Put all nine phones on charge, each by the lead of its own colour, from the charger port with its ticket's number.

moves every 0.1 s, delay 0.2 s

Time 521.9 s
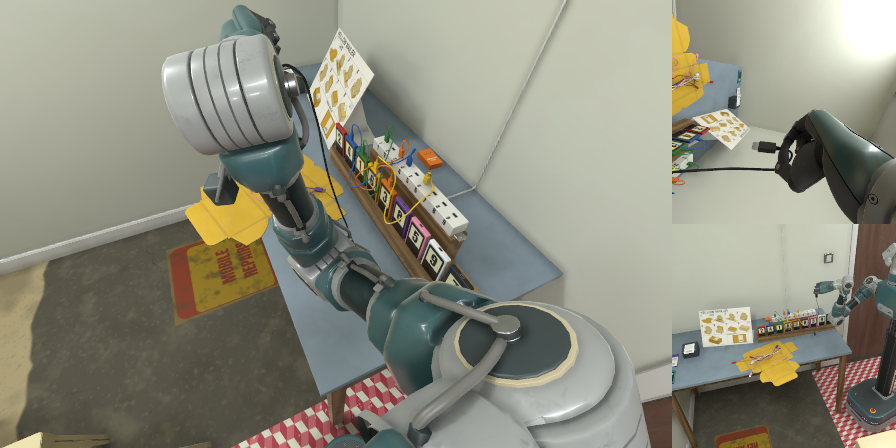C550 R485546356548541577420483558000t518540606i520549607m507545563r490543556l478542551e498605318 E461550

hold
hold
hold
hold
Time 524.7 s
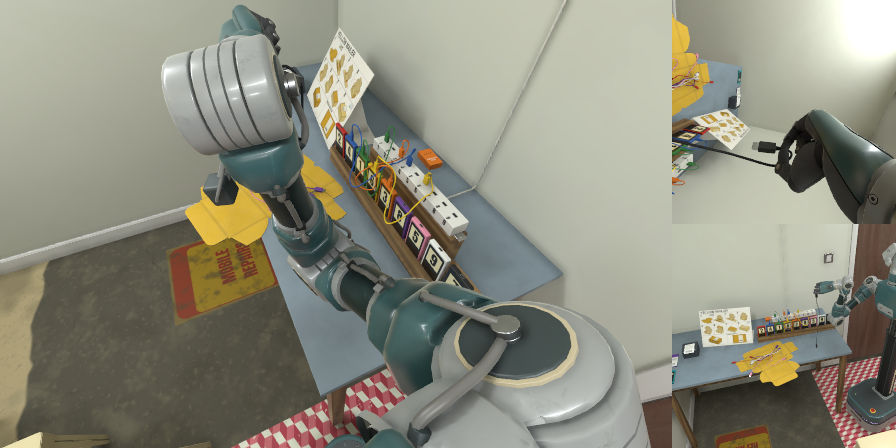C550 R485546356548541577420483558000t518540606i520549607m507545563r490543556l478542551e498605318 E461550

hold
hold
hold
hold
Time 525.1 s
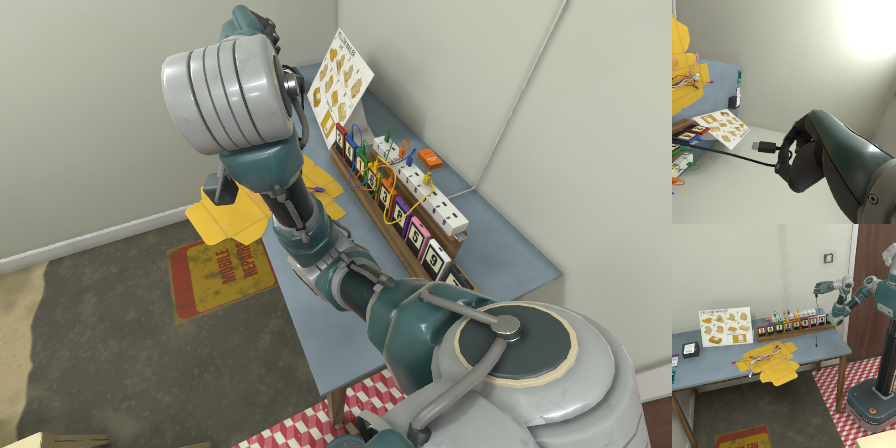C550 R485546356548541577420483558000t518540606i520549607m507545563r490543556l478542551e498605318 E461550

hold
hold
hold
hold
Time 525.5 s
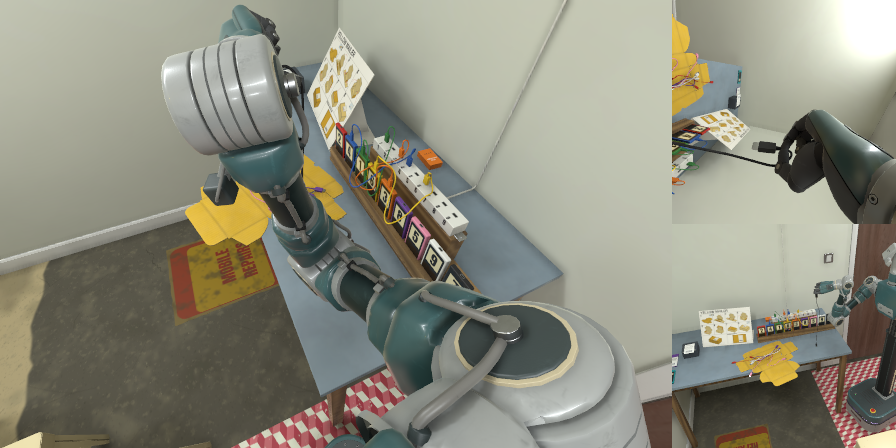C550 R485546356548541577420483558000t518540606i520549607m507545563r490543556l478542551e498605318 E461550

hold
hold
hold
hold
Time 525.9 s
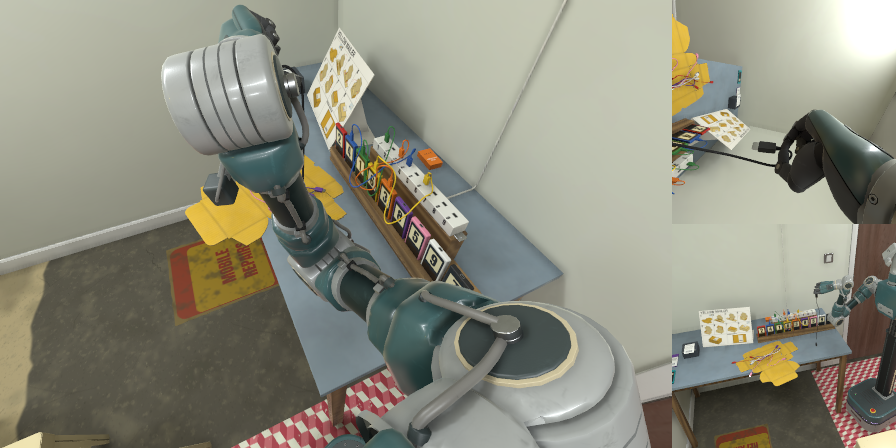C550 R485546356548541577420483558000t518540606i520549607m507545563r490543556l478542551e498605318 E461550

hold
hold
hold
R506501490500504499500e486505486
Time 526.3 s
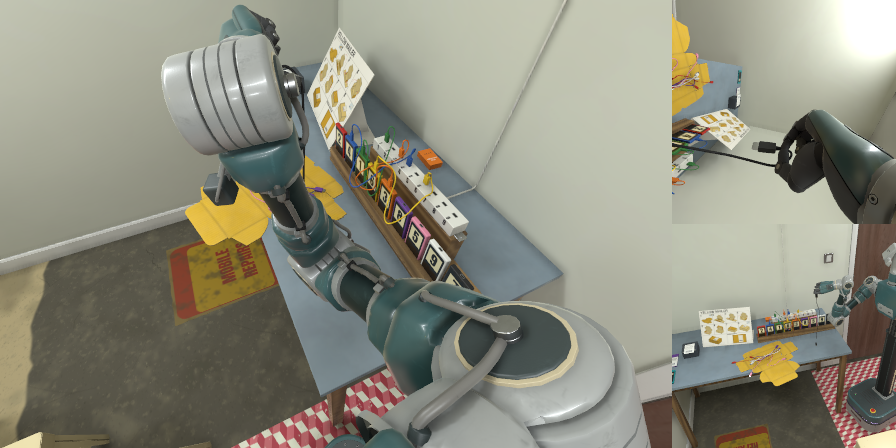C550 R485546356548541577420483558000t518540606i520549607m507545563r490543556l478542551e498605318 E461550

R512503481499508496500e476508476
R516509471500513493500i502491494e480513472
R519516469501517490500t501511493i502490493e493521472
R520531475503521488500t501513492i503488492e513540462
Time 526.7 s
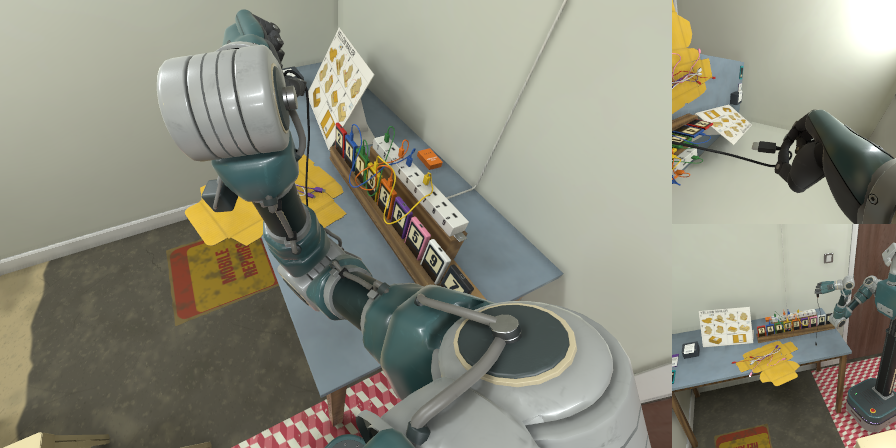C550 R489547351555540574424486564000t518540606i520549607m507545563r490543556l478542551e491608310 E461550

R520544485504523488500t501515490i503487490e537548462
R523550498501522496500t502517489i504485489
R528547509496520508500t502518488i504484487
R531540516492516520500
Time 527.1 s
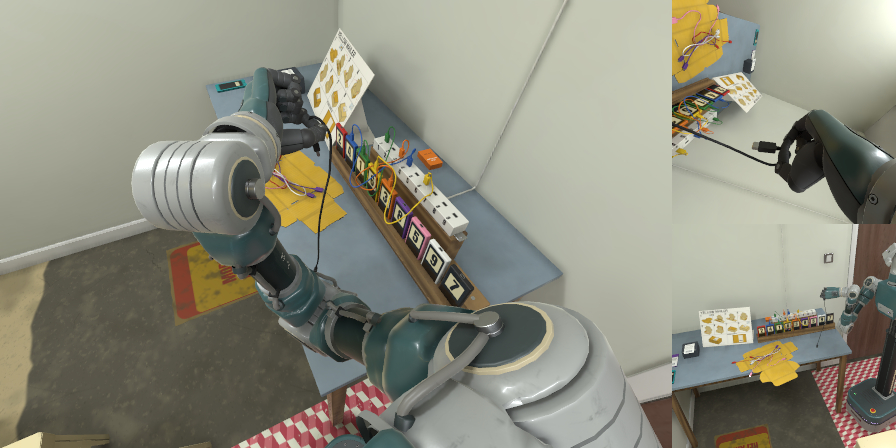C550 R498561343579527555444493583000t518540606i520549607m507545563r490543556l478542551e503624297 E461550

R532534518490511526500
R531533520489503528500
R530535521488495528500e507504497
R526537522489487526500e511506496
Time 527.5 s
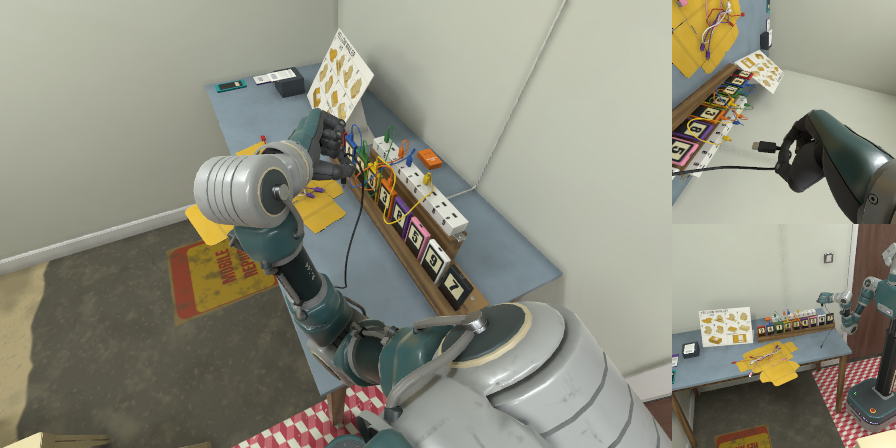C550 R511579350577555534465491593000t518540606i520549607m507545563r490543556l478542551e506627292 E461550

R523538522490481524500e509506494
R517540522489479522500e507504495
R510543524488480520500e521504502
R502547528485485516500e538506506
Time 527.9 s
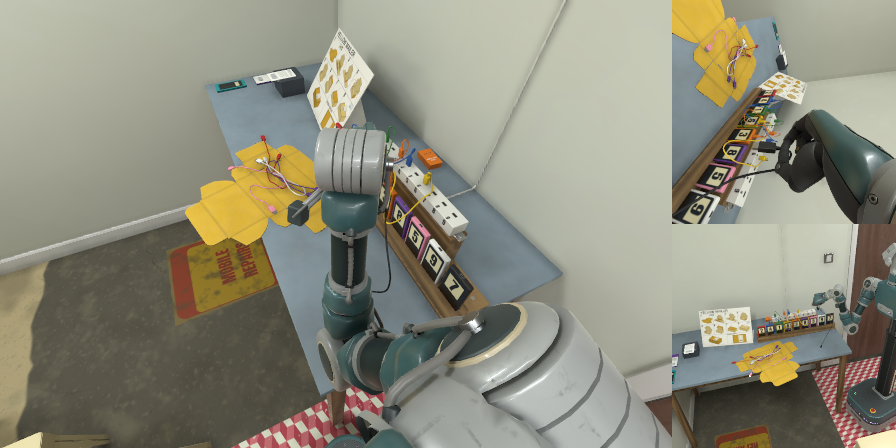C550 R520596360545583533450492586000t518540606i520549607m507545563r490543556l478542551e509629291 E461550

R496550530483491513500e547505509
R488551530482497511500e546502509
R481553528483501509500e536499509
R474554522484501506500e525498506
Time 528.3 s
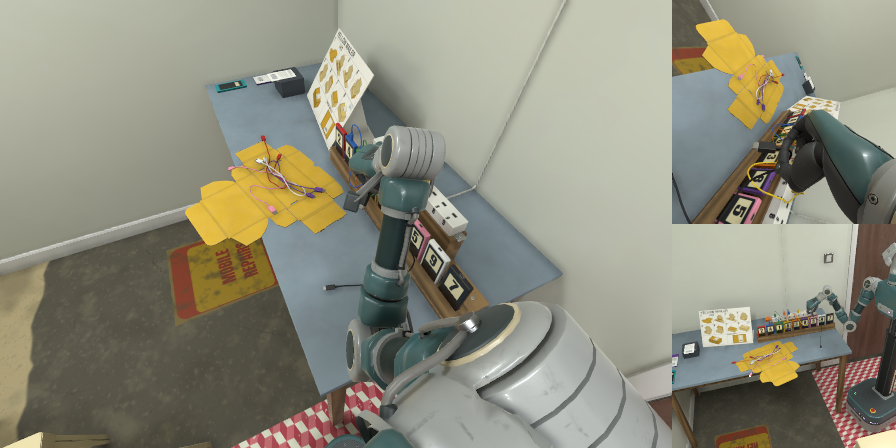C550 R520614370522595521437498578000t518540606i520549607m507545563r490543556l478542551e521631293 E461550

R470556514487500505500e507499502
R467556505490499504500e499503495
R464555497492498504500e500505491
R463553491494497506500e508505489
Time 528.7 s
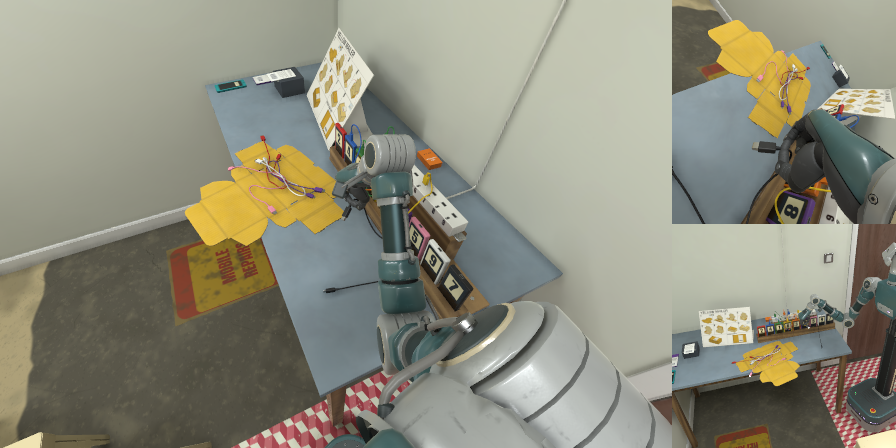C550 R509640379512599496437511577000t518540606i520549607m507545563r490543556l478542551e531631294 E461550

R464551486494497510500e507505487
R466545483494498514500e509505486
R469537481494498517500e511504487
R475529482494499517500e511503489
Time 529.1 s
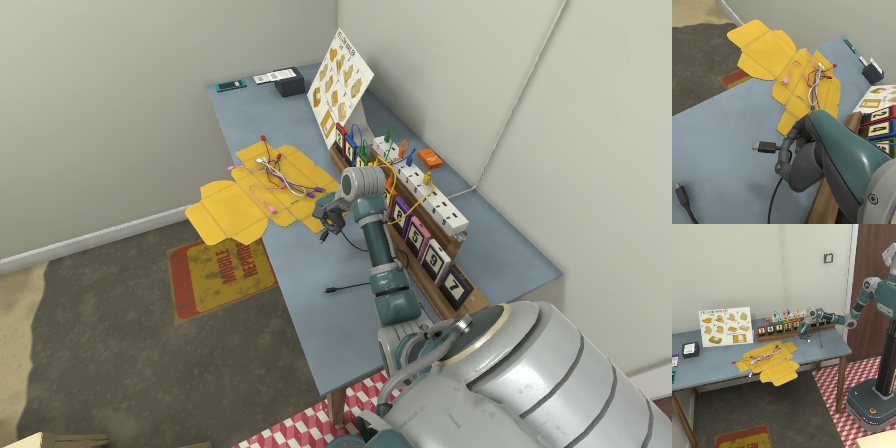C550 R494662375502599485433512574000t518540606i520549607m507545563r490543556l478542551e534633290 E461550

R479522483495500516500e505503489
R483516487496501513500e504503491
R488512489497501510500t502514491i503487491l500500499e507501495
R493506494t501510494i502491494m500501499r500500499l500501499e507500499
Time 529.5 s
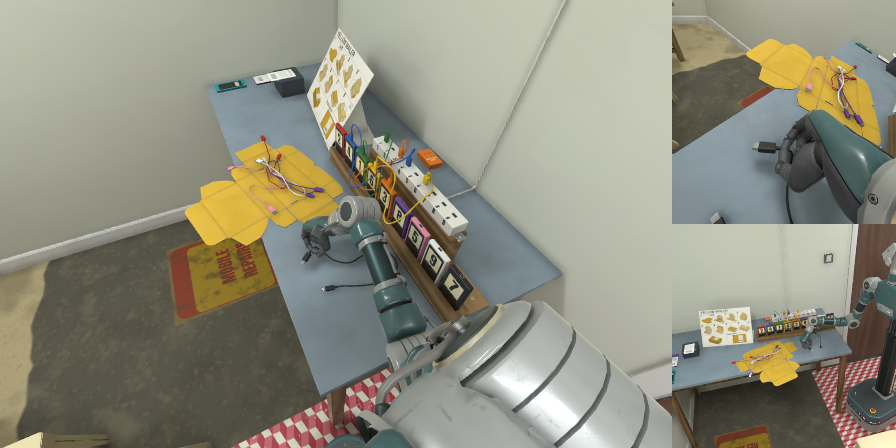C550 R483673368479595476431503572000t518540606i520549607m507545563r490543556l478542551e537635285 E461550

R498502497500500502500t501508495i502492495
Rl501500500
R500499499m500499500
Rm500499501
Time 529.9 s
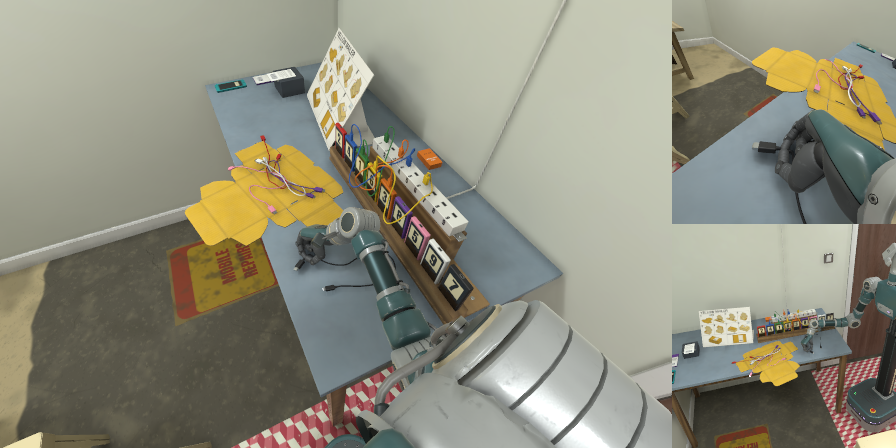C550 R481676366473593474431500573000t518540606i519549607m507546562r490543555l478542550e539634285 E461550

Rt500503497i501499497m500500502r500499502l500499501
Rt500494500i499510500m500499507r500498506l501499503
Rt499487502i498518501m500499510r500498509l501498505
Rt499485501i497518501r500498507l501498507
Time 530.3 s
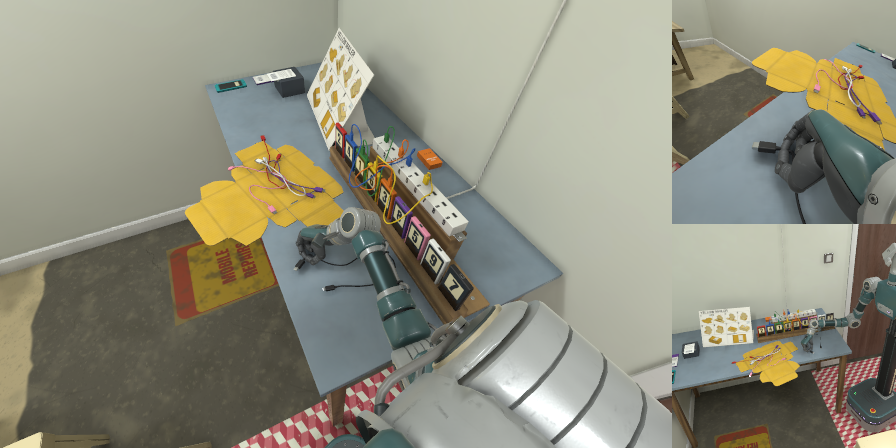C550 R481676366473593474431500573000t518540605i520550606m507545563r490543557l478541551e539634285 E461550

Rt499488501i498510501m499500505r500499505
Rt499492499l500500504
hold
R500498499m500500501l500500501
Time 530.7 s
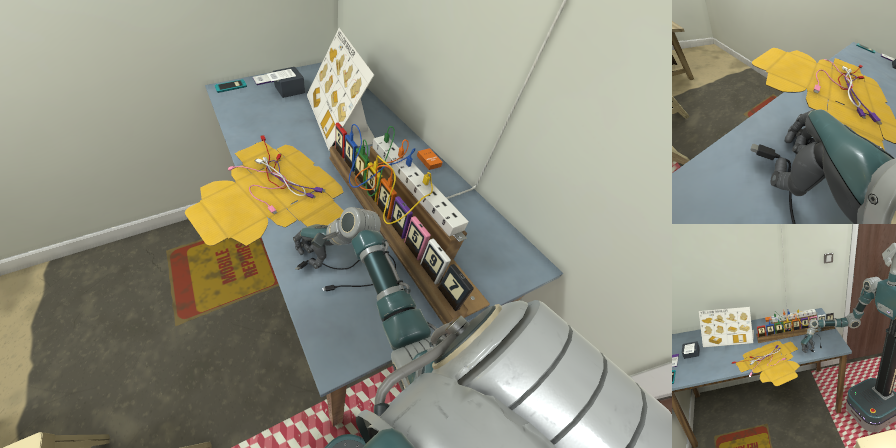C550 R481675366473593474431500573017t517524607i517569608m506544573r490540565l479539558e539634285 E461550

R500488500t500500499
R501478501t500501500
R503475507t501502500
R505479511t500503501
